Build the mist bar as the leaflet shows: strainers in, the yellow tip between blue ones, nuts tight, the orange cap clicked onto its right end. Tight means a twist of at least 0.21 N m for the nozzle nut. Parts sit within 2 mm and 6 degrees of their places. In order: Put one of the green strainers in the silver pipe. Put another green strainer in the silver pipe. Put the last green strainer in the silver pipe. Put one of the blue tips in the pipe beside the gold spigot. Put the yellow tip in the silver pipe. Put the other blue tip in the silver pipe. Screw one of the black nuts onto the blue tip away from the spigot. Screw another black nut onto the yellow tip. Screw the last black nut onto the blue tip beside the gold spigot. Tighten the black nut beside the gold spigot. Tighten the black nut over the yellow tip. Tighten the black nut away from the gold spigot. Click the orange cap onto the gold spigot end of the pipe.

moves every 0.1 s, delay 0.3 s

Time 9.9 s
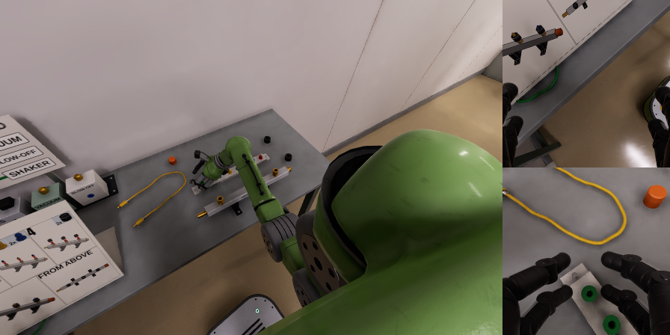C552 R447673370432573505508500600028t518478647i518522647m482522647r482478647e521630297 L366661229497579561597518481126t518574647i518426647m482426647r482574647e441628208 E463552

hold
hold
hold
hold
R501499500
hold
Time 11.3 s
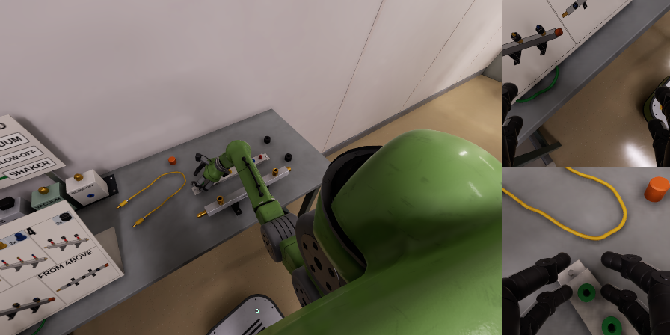C552 R447676371432573506508500600028t518478647i518522647m482522647r482478647e520631297 L366661229497579561597518481126t518574647i518426647m482426647r482574647e441628208 E463552

R500500499
Rt500505500i500495500m500495500r500505500
R501500499t500501499
Rt500505499i500493498m500493498r500507498
Rt500501500i500499500m500499500r500501500
Rt500504499i500495498m500494498r500506498
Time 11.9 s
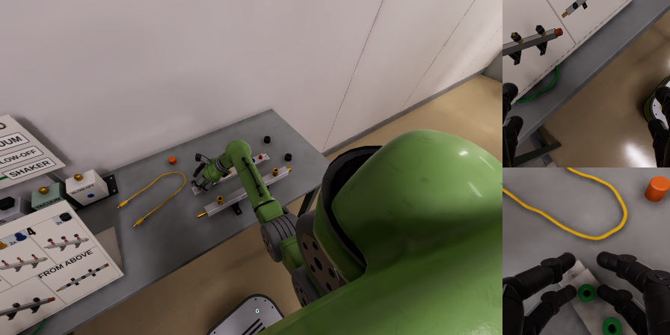C552 R447676371432573506508500600019t518483647i518518647m482518647r482482647e520631297 L366661229497579561597518481126t518574647i518426647m482426647r482574647e441628208 E463552

Rt500504499i500495498m500493498r500507498
Rt500499501i500501501m500499501r500501501
Rm500500501r500500501
R501496499
R501490499
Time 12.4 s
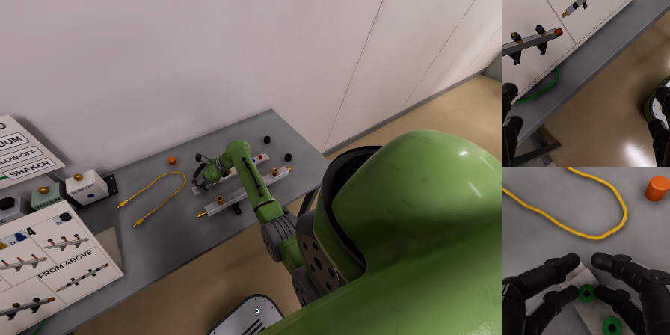C552 R447676371432573506508500600008t518488645i518512645m482516646r482485646e520631297 L366661229497579561597518481126t518574647i518426647m482426647r482574647e441628208 E463552

R501481499500499501500m500498499
R502473498500496501500
R507470489500494500500r500502499
R516470474500491500500
R522473462499489500500
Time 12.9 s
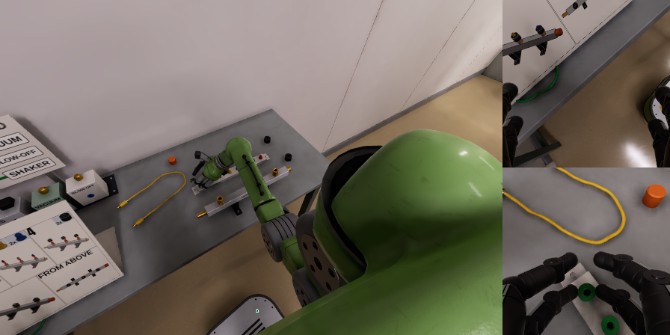C552 R447671371431572505507500600014t518485647i518515647m482516647r482483647e520630297 L366661229497579561597518481126t518574647i518426647m482426647r482574647e441628208 E463552

R525474458499488500500m500498499r500502499
R525476457500487500500
R525477457499488500500
R522479462499490500500e509495480
R518483470499492500500
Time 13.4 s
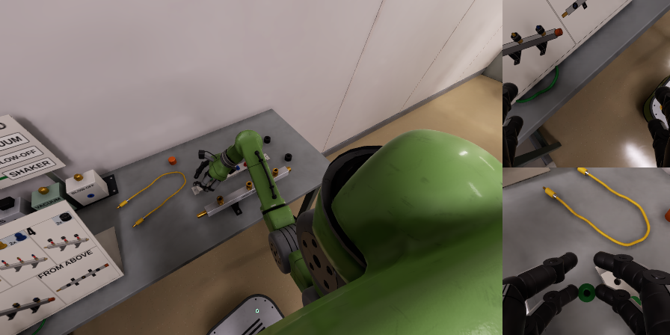C552 R456656356431573494491499600015t518485647i518515647m482516647r482484647e524627290 L366661229497579561597518481126t518574647i518426647m482426647r482574647e441628209 E463552

R511490480m500497499
R506495491499497500500r500503499
hold
hold
hold
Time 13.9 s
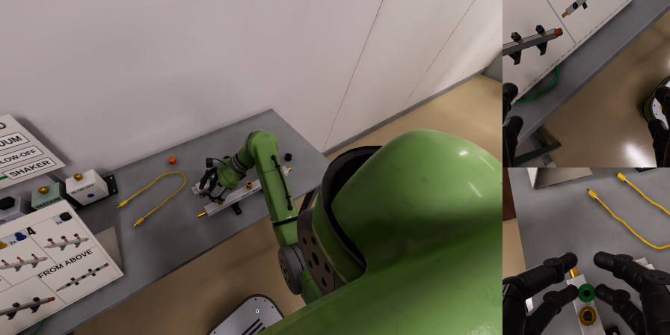C552 R464648340433572486478499598015t518485647i518515647m482516647r482484647e529625279 L366661230497579561597518481126t518574647i518426647m482426647r482574647e440628209 E463552

hold
R501500499
R501501498
hold
hold
Rr500503499
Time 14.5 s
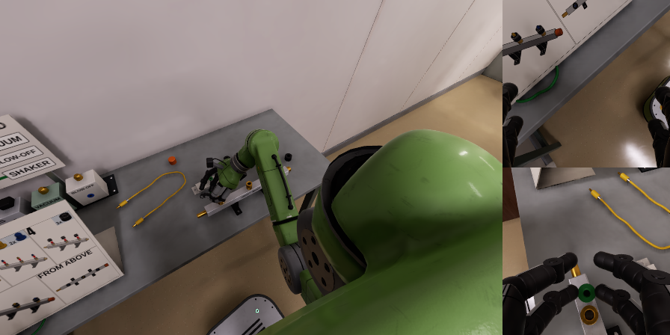C552 R464648340433572485477500597015t518485647i518515647m482516647r482484647e529624279 L366661230497579561597518481126t518574647i518426647m482426647r482574647e441628209 E463552

hold
R502499500m500496499
R508500503
R515502505
R515504505
R510505503
R506506502r500504499
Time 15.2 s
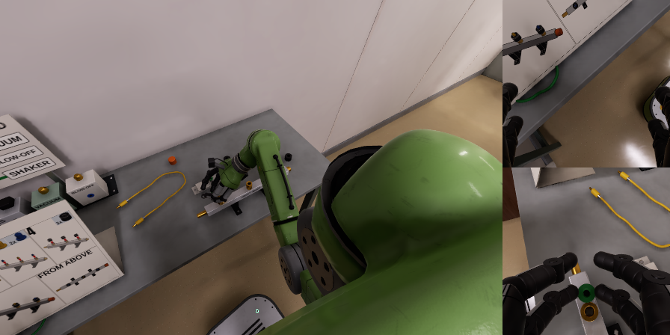C552 R466648341433572485477500597015t518485647i518515647m482516647r482484647e529624279 L366661230497579561597518481126t518574647i518426647m482426647r482574647e441628209 E463552

R503507500
R501509499
R500510499
R500512499
R501512499
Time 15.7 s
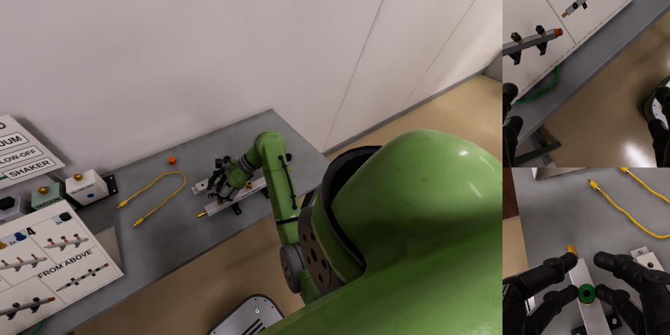C552 R470652342433572484477500597015t518485647i518515647m482516647r482484647e530625279 L366661230497579561597518481126t518574647i518426647m482426647r482574647e440628209 E463552

R501508500
R501503500
hold
hold
Rt500498500i500503500m500499500r500501500
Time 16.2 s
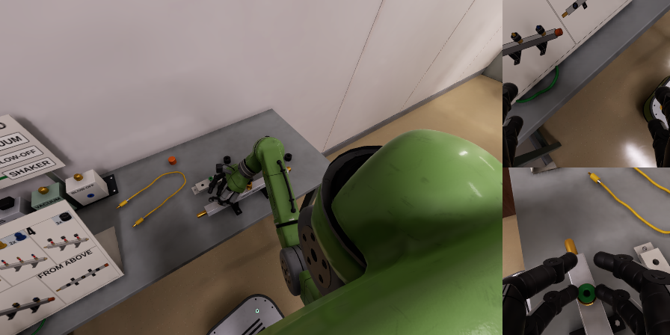C552 R470657342433572484477500597015t518485647i518515647m482516647r482484647e530627279 L366661230497579561597518481126t518574647i518426647m482426647r482574647e440628209 E463552

Rt500493500i500507500m500504500r500496500
Ri500507500m500505500r500494500
Rm500506499r500494499
Rr500496500
Rm500503500
R501498499
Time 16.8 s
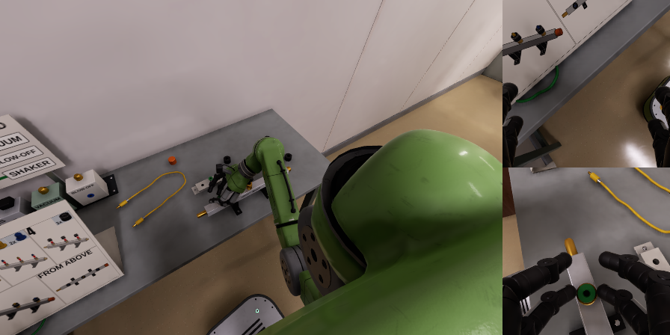C552 R470657342433572485477500597027t518478647i518521647m482519647r482481647e530627279 L366661230497579561597518481126t518574647i518426647m482426647r482574647e440628209 E463552

R501492499
R501486500500501500500
R499479505500503500500
R495480512500506500500
R489495526500509500500
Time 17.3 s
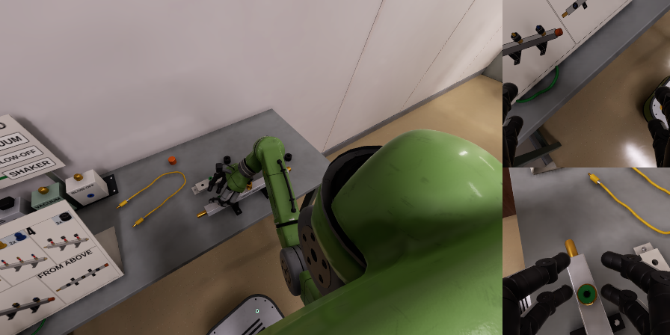C552 R470655342433572485477500597029t518478647i518522647m482523646r482478647e530626279 L366661230497579561597518481126t518574647i518426647m482426647r482574647e441628209 E463552

R484514539499512500500
R481524547500514500500
R481527549501514500500
R481527548501514500500
R482527544501514500500
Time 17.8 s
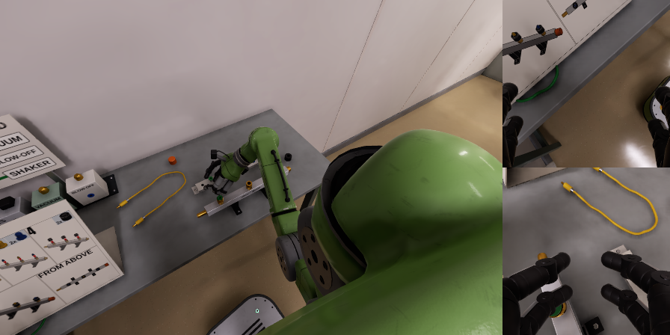C552 R464653355432573493491501600029t518478647i518522647m482523646r482478647e528625286 L366661230497579561597518481126t518574647i518426647m482426647r482574647e440628209 E463552

R488530530502511500500
R495533515502508500500
R499528505501505500500
R500520501501503500500
R501511500
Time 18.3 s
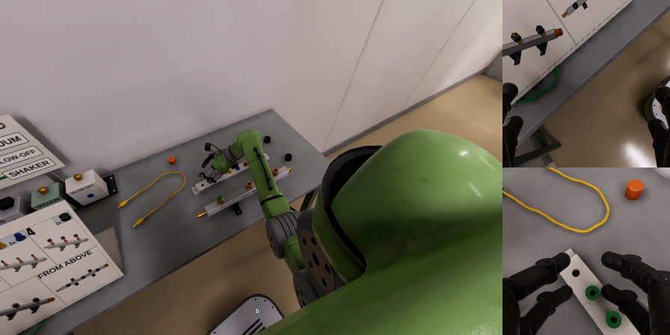C552 R456668375432573507512501599029t518478647i518523647m482523646r482478647e523628297 L366661229497579561597518481126t518574647i518426647m482426647r482574647e441628208 E463552

hold
R501500499
hold
Rt500504500i500497500m500498500r500503500
Rt500506500i500495500m500495500r500505500
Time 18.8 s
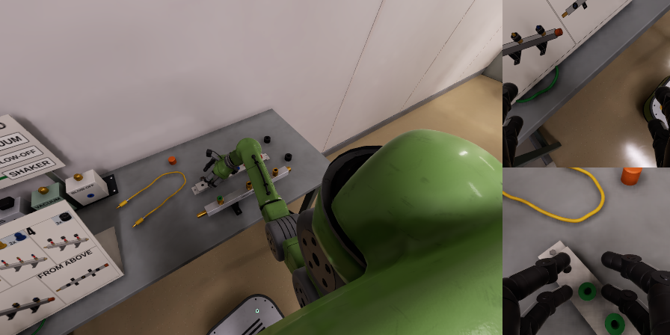C552 R455676376432573510515500599029t518478647i518523647m482523646r482478647e523631297 L366661229497579561597518481126t518574647i518426647m482426647r482574647e441628208 E463552

R500499500i500495500
Rt500504500i500495500m500495500r500505500
Rt500503499i500497499m500498499r500503499
Rt500506498i500492498m500493498r500508498
R501498499t500501500i500498500m500499500r500501500
R501492499t500499501i500500501m500498501
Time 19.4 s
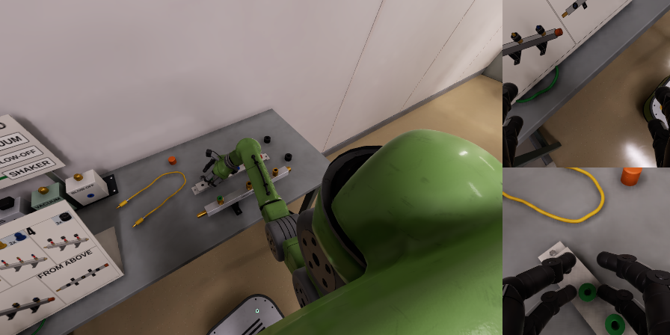C552 R455675376432573510515500599018t518484647i518518647m482518646r482482647e523631297 L366661229497579561597518481126t518574647i518426647m482426647r482574647e441628208 E463552

R501485499t500497501
R504475498500498500500
R509469495500496500500i500501500
R523469488500494500500r500501500e507496495
R537473479500493500500m500498499e512498488
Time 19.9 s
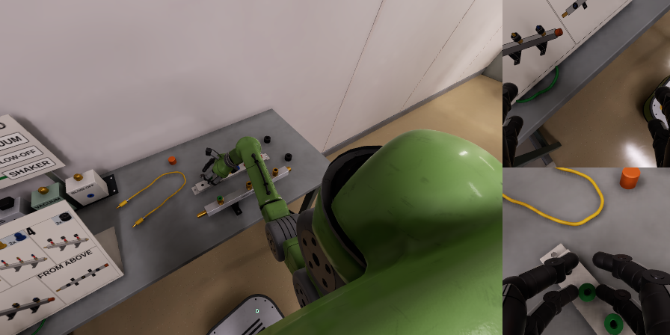C552 R455673376432573510515500599013t518485647i518515647m482517647r482484647e523630297 L366661229497579561597518481126t518574647i518426647m482426647r482574647e441628208 E463552

R546476474500491500500
R547476474500490500500m500498499
R547478474499491500500r500502500
R545478475499492500500
R538482479499493500500m500498499
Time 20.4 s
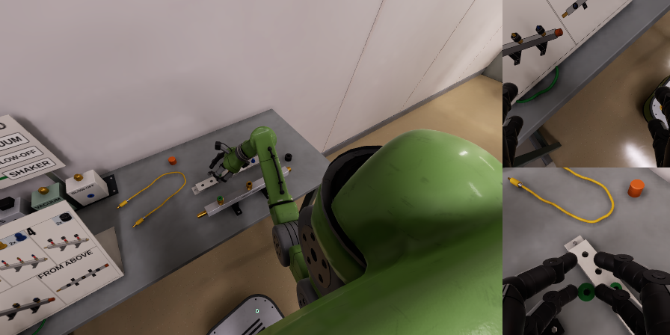C552 R468659369432573504506499600015t518484647i518515647m482516647r482483647e527628292 L366661229497579561597518481126t518574647i518426647m482426647r482574647e441628208 E463552

R529486484499495500500r500503499
R516493491
R506497496
hold
R501500499r500503499
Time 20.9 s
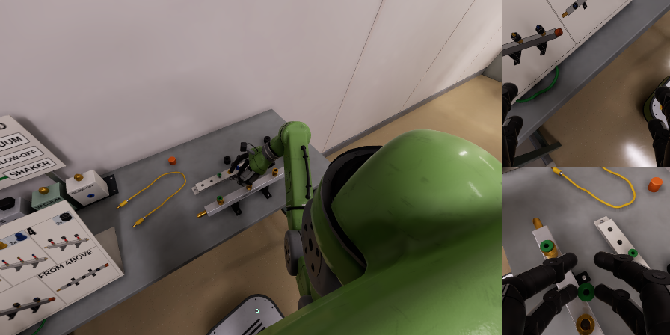C552 R488649358431573497494499600015t518484647i518515647m482516646r482483647e531623285 L366661230497579561597518481126t518574647i518426647m482426647r482574647e440628209 E463552

hold
R502500499r500503498
R509501501
R516502503m500497500
R516504503r500503499
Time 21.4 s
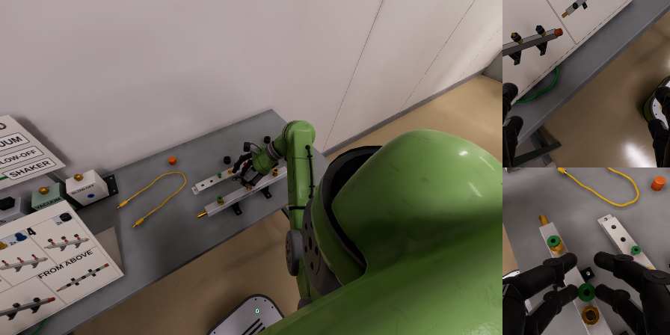C552 R490648357431573495493500600015t518484647i518515647m482516646r482484647e532622285 L366661230497579561597518481126t518574647i518426647m482426647r482574647e441628208 E463552

R511505502
R506506501
R503507500
R501509499m500496499
R501511499r500503500
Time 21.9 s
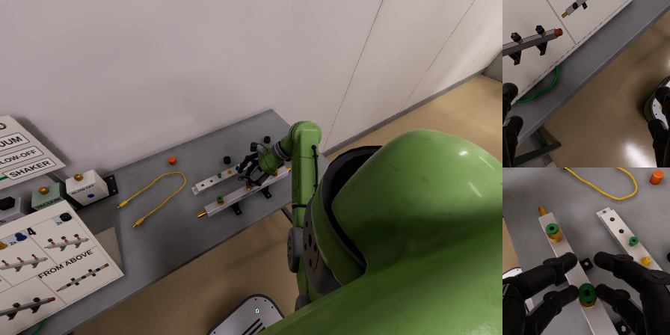C552 R494650358431572495493500600015t518484647i518515647m482516647r482485646e533622286 L366661230497579561597518481126t518574647i518426647m482426647r482574647e440628209 E463552

R500512499m500496498
R501513499
R501508499
R501503499
hold
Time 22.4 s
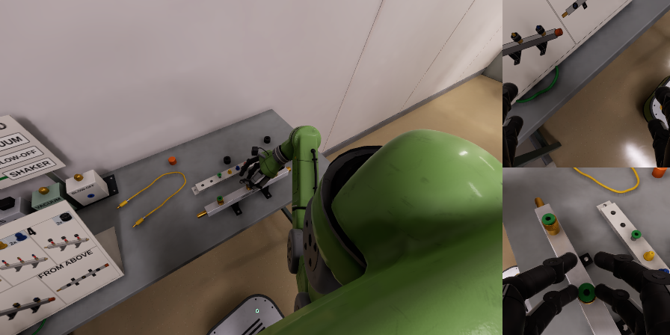C552 R496655358431573495493500600015t518484647i518515647m482516647r482484647e533624286 L366661230497579561597518481126t518574647i518426647m482426647r482574647e440628209 E463552

hold
Rt500497500i500503500m500500499r500501499
Rt500493500i500507500m500505499r500495499
Rm500506499r500494499
Rm500506500r500493499
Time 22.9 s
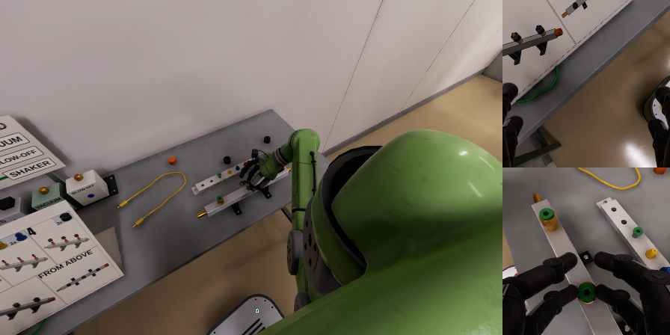C552 R496657358431573495493500600015t518484647i518515647m482516646r482484647e533625285 L366661230497579561597518481126t518574647i518426647m482426647r482574647e440628209 E463552

Rr500496500
Rm500502501r500498501
R501498500
R501493500
R500487500
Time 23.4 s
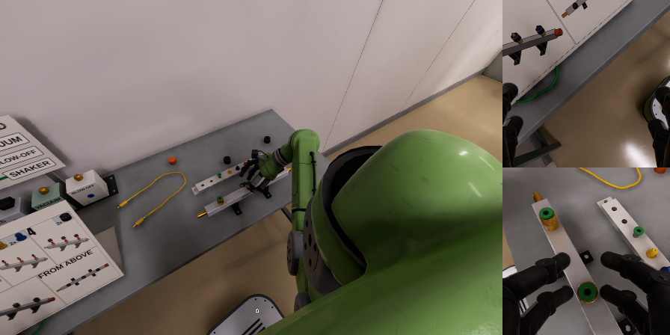C552 R495657358431573495493500600029t518478647i518522647m482522646r482478646e533625285 L366661230497579561597518481126t518574647i518426647m482426647r482574647e440628209 E463552

R499479500
R495477502500502500500e499494505
R484490511500504500500e497503509 Le500500500
R471507521500505500500
R463518527500506500500
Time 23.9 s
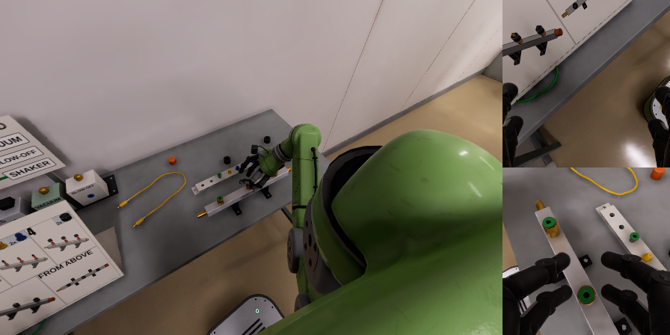C552 R495651358431573496493500600029t518478647i518522647m482523646r482477647e533623286 L366661230497579561597518481126t518574647i518426647m482426647r482574647e440628208 E463552

R461522529500506500500
R462523528501507500500
R463522527501507500500
R464523525501507500500
R468525523501506500500
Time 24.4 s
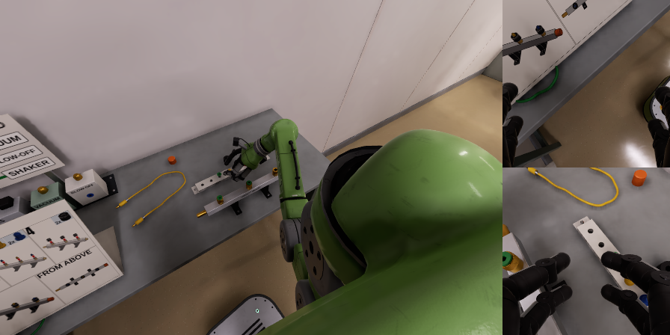C552 R479656370432573500502501600029t518477647i518522647m482523646r482477647e530625293 L366660230497579561597518481126t518574647i518426647m482426647r482574647e441627208 E463552

R480528514502505500500
R492528506502504501500
R499524500
R501517499
R501509499
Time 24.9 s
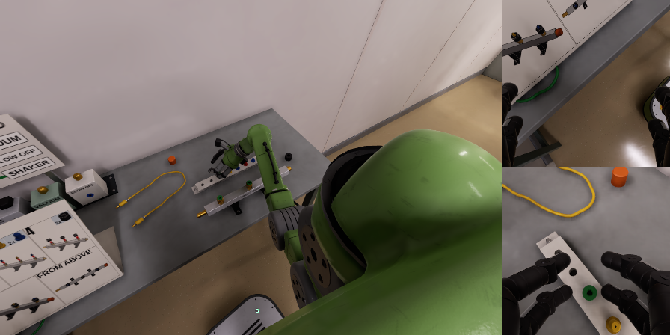C552 R464669381432573507511501599029t518477647i518522647m482523646r482477647e525627302 L366660229497579561597518481126t518574647i518426647m482426647r482574647e441627208 E463552

hold
hold
hold
hold
hold
hold
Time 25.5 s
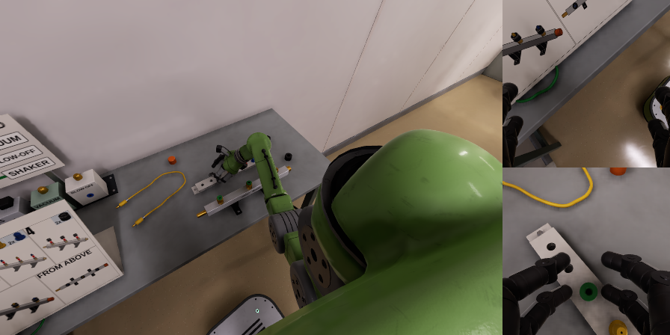C552 R464675381432573509513500599029t518477647i518522647m482523646r482477647e525630301 L366660229497579561597518481126t518574647i518426647m482426647r482574647e441627208 E463552

R501499500
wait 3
R500498500t500505500i500494500m500496500r500505500
hold
Rt500505500m500495500r500506500
Rt500503500i500497500m500495500r500504500
Rt500503499i500496499m500497499r500504499
R501498500t500506498i500491497m500492498r500509497
R501493500t500501500i500498500m500499500r500502500
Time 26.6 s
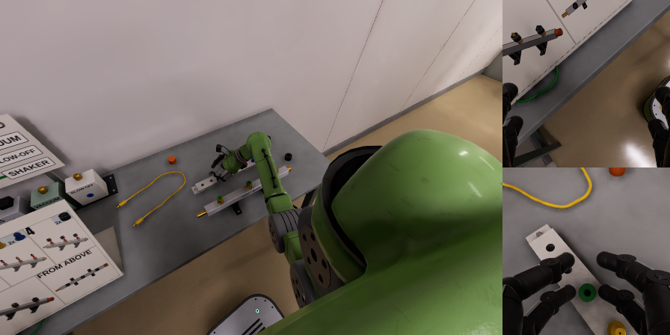C552 R464675381432573509513500599020t518482647i518518647m482520646r482481647e524630301 L366660229497579561597518481126t518574647i518426647m482426647r482574647e441627208 E463552

R501485499i500502501m500499501r500500501
R504476499r500499500
R510470498m500498500
R527471496i500501500
R544476493499500500500m500498499
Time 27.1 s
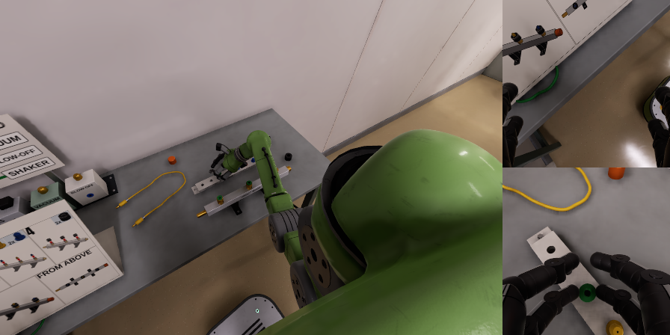C552 R464672381432573509513500599011t518486646i518513646m482517647r482484647e524629301 L366660229497579561597518481126t518574647i518426647m482426647r482574647e441627208 E463552

R554481491m500498499r500501500
R556482492
R555482492m500498500r500502500
R555482492
R554482492e514491500
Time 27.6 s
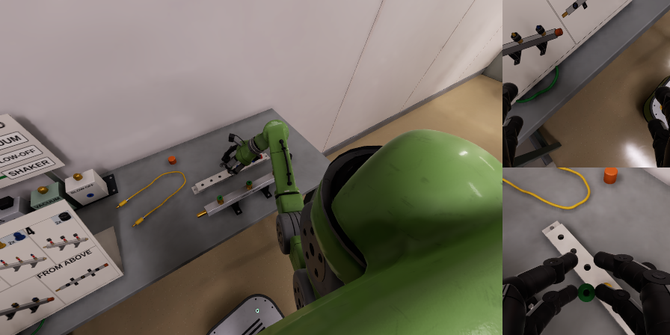C552 R479659379432573509513500599014t518485646i518515647m482516647r482483647e529626298 L366660229497579561597518481126t518574647i518426647m482426647r482574647e441627208 E463552

R552483492m500498499e513491502
R544485493r500503499
R534489494
R519495496
hold
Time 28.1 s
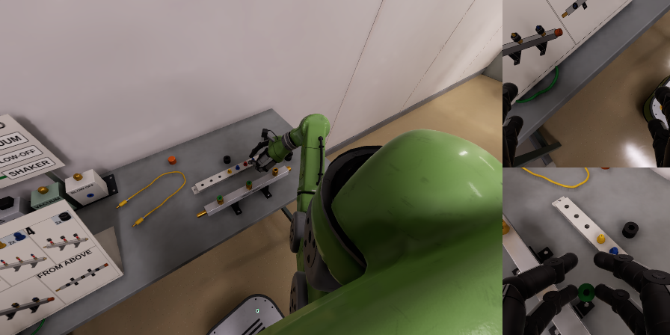C552 R506650375432573509513500599014t518485646i518515647m482516647r482484647e536622296 L366660230497579561597518481126t518574647i518426647m482426647r482574647e440628208 E463552

R501499500500499499500
Rr500503499
hold
hold
Rm500497499
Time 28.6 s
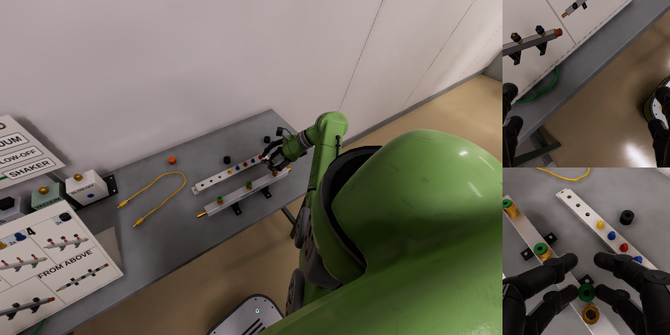C552 R515648374432573508513500599014t518485646i518515647m482516647r482484647e538620296 L366661230497579561597518481126t518574647i518426647m482426647r482574647e440628209 E463552

R502500498
R509501498r500503499
R516502499
R515503499
R511505499
